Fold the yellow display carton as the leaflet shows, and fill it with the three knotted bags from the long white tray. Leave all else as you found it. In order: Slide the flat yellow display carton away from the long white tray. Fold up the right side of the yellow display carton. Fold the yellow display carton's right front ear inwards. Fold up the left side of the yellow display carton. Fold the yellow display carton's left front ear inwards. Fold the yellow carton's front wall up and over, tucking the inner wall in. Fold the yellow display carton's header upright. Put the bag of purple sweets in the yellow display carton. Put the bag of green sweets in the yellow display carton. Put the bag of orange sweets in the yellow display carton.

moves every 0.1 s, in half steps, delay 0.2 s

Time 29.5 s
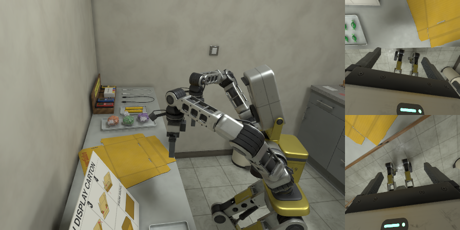C526 R536637522500600500508500600110e583594576 L510633450500600500508500600110e565593406

hold
R500496500 L500496500
R500484500e500484500 L500486500e500484500
R500470500e500468500 L500470500e500468500
R500458500e500458500 L500458500e500460500
R500450500e500456498 L500448500e500458504
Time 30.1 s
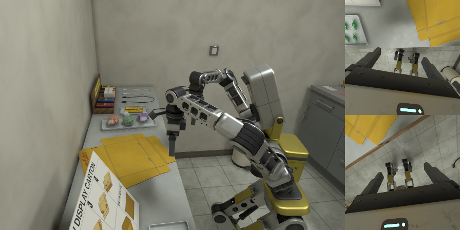C526 R536635522500600500508500600110e583593576 L510630450500600500508500600110e565592406

R500448500e500456498 L500450500e500458504
R500456500e500460500 L500456500e500458500
R500462500e500460500 L500462500e500460500
R500464500e500460500 L500462500e500460500
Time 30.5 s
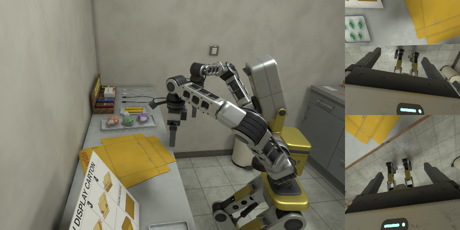C526 R536624522500600500508500600110e583584575 L510620450500600500508500600110e565582407

R500460500e500460500 L500460500e500460500
R500460500e500460500 L500460500e500460500
R500462500e500460500 L500462500e500460498
R500462500e500460500 L500462500e500460498
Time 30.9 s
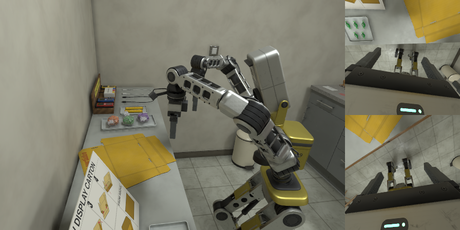C526 R536615522500600500508500600110e583575575 L510611450500600500508500600110e565574407

R500466500e498462502 L500466500e500460496
R500478500e498468504 L500478500e500468496
hold
hold
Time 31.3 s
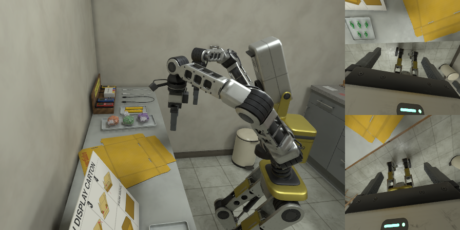C526 R536607522500600500508500600110e583566575 L510603450500600500508500600110e565565406

R500500500
hold
hold
B500500502
B500500513
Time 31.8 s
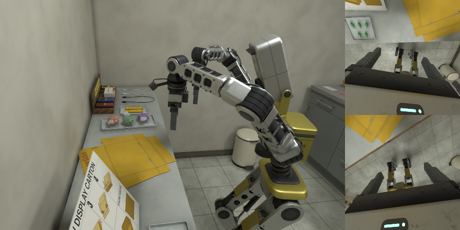C526 R536607522500600500508500600110e583564576 L510603450500600500508500600110e565563406

B500500531
L500500496 B500500547
R500498496 B499500558
B499500561
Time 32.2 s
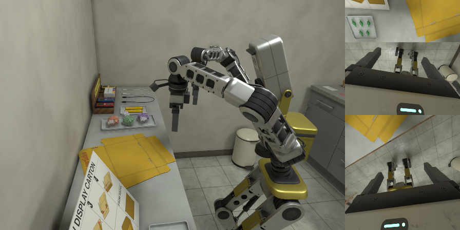C526 R535607518500600500504500600110e579564574 L512603445500600500504500600110e569563403

R500500498 B500500556
B500500544
B500500528
R501500504
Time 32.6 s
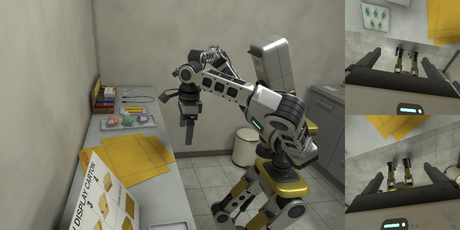C526 R530607500500600500486500599110e564564563 L520603424500600500486500599110e584563394

L499500504
L499500504
hold
hold
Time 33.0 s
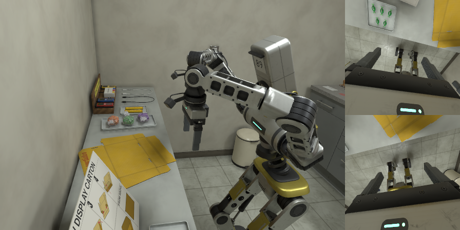C526 R530607496500600500481500598110e560564560 L523603419500600500481500598110e588563392

L500500500 E497504
E485523
E468550
E454572
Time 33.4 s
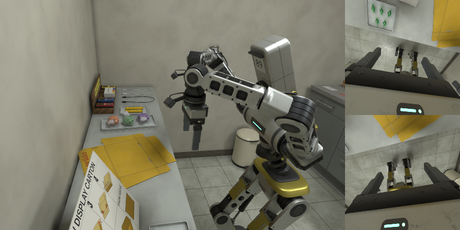C526 R530607496500600500481500598110e560564560 L523603419500600500481500598110e588563392

E453575
E466555
hold
hold
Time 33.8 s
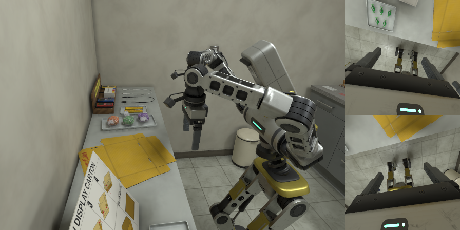C526 R529607496500600500481500598110e560564560 L523603419500600500481500598110e588563392

hold
hold
hold
hold
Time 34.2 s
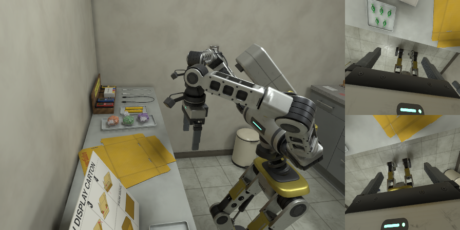C526 R529607496500600500481500598110e560564560 L523603419500600500481500598110e588563392

R460534506500500504497 L474536522506488504484
R420568513498500510494 L449572547510476508469
R400582515496500510500e468536504 L437588557512472508500
R404578515498500512500 L439586557512472510484
R408578515498500512500 L443584555512470512500e462524522
